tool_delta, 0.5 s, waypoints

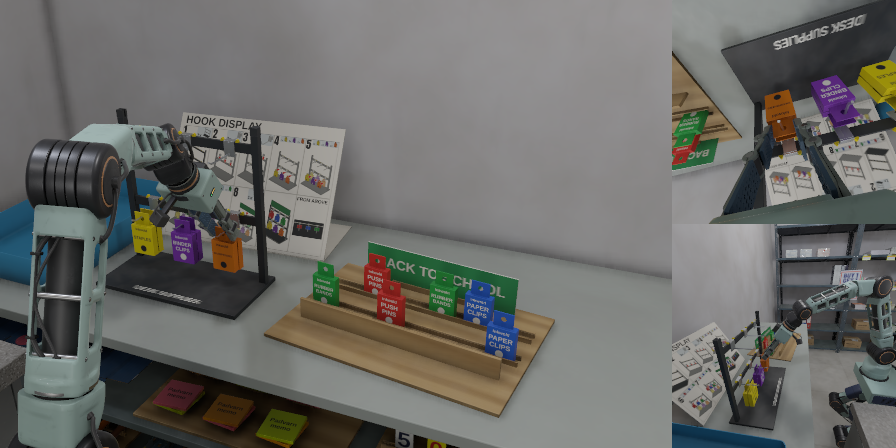R -234 631 1311, 23 81 54, -92 -1 40, 34. Base. Camera 780, 0 43 90, 100 1 0

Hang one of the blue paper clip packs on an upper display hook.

R500500499500500500519 B500500500
